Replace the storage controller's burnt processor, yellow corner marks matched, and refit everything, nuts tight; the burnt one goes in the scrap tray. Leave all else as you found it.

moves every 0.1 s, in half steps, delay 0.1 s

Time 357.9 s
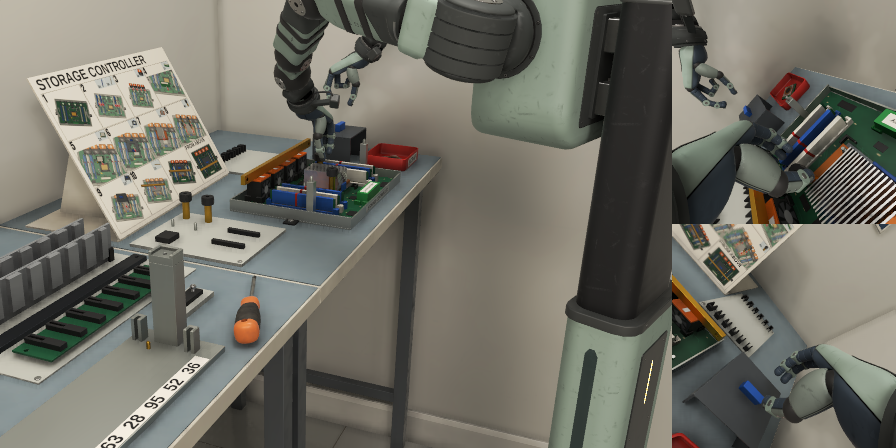C521 R508585674499600500406499535028t512519604i520560605m505559605r492534556e578500627 L497602623506600496465498406034t521486605i518440606m503440605r490439602e497516543

L558498443t497499500
L586496475e505474498
L570500518i501511499
L513500545i500504500
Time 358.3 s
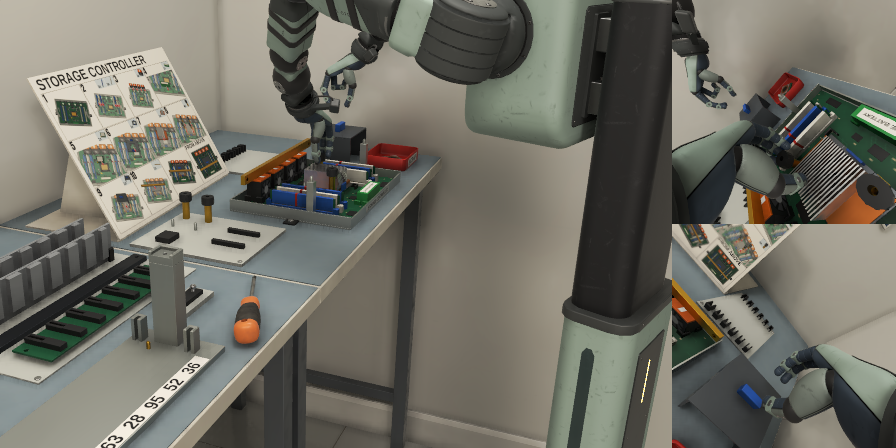C521 R507585675499600500406499535028t512519604i520560605m505559605r492534556e578499627 L501602615505600498466500406034t512482605i517436605m502435606r489437602e494509538

L447498551i500501500
L425502517
L437500468
L489498443t493494499
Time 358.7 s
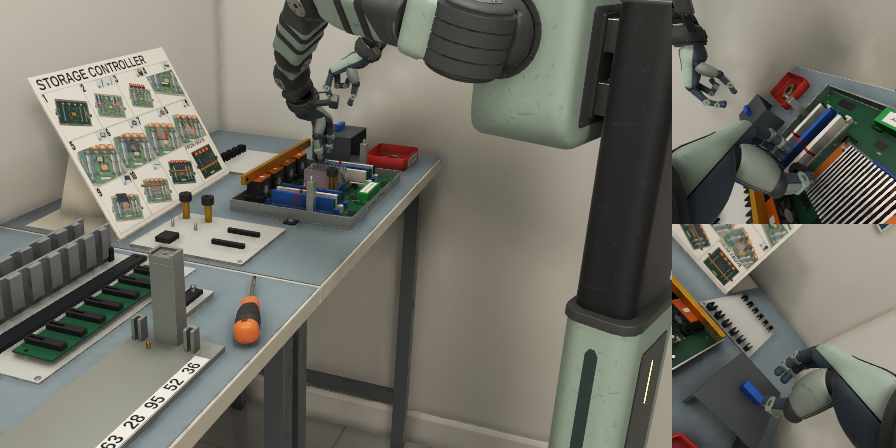C521 R508585674499600500406499535028t512519604i520560605m505559605r492534556e578500627 L496602623506600496465499406034t518487605i518440605m503440605r490439602e497517543

L562496444t499498499
L586496475
L569500515t501500500i501510499
L510500547i500503500
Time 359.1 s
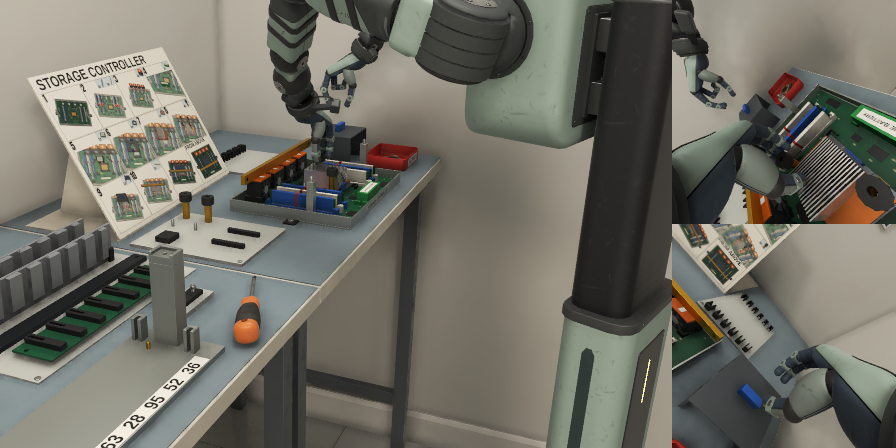C521 R507585675499600500406499535028t512519604i520560605m505559605r492534556e578499627 L501602615506600498466500406033t512482604i517437606m502435606r489437603e494509538

L449500551
L430502527i500499500
L447500493
L482500478505500504500
